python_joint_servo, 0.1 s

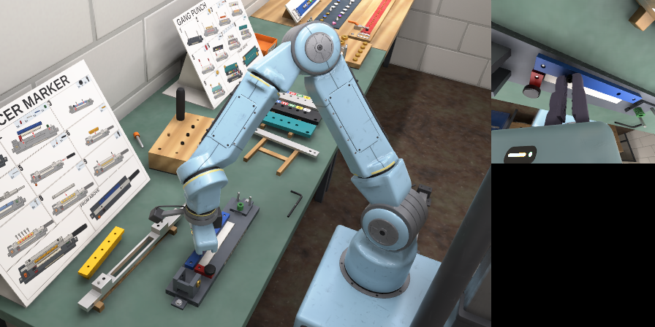R joints 12 36 55 121 -57 53 -162, 424 206 900, 0 0 -100, 63 -77 0, 9. Torso joints 474. Base. Camera 86 862 1717, 28 -73 -62, -90 -42 9
arm.servo_j([0.207, 0.630, 0.964, 2.113, -0.991, 0.918, -2.835])
arm.gripper.move(0.009)
torso.move(0.474)
base.move(0.000, 0.000, 0.000)

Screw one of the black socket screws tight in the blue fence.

arm.servo_j([0.206, 0.627, 0.957, 2.112, -0.986, 0.915, -2.811])
arm.gripper.move(0.000)
